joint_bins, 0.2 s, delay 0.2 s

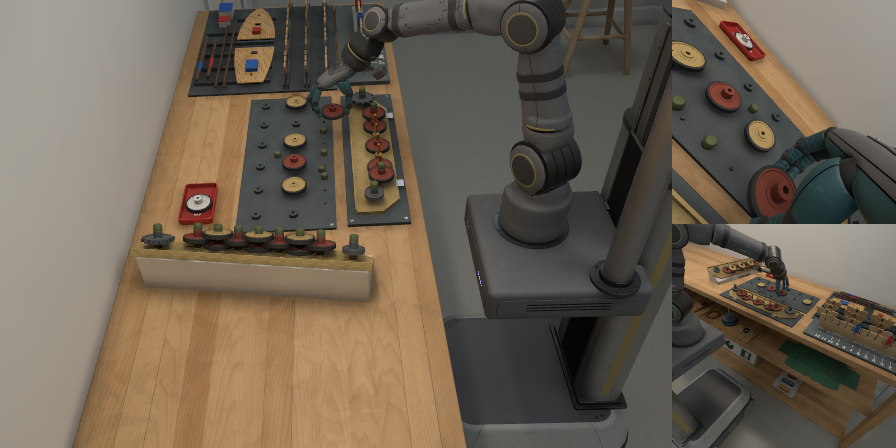R joints 60 10 23 102 29 42 -57, 459 -225 886, 1 0 -100, 100 2 1, 45, tips 13 9 104, 20 66 105, 5 67 105. Torso joints 384. Base. Camera 427 983 1673, 2 -73 -68, -100 0 -4

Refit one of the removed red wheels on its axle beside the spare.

130 108 120 149 139 134 114 94 128 128 128 128 128 128 128 128 128 128 128 128 128
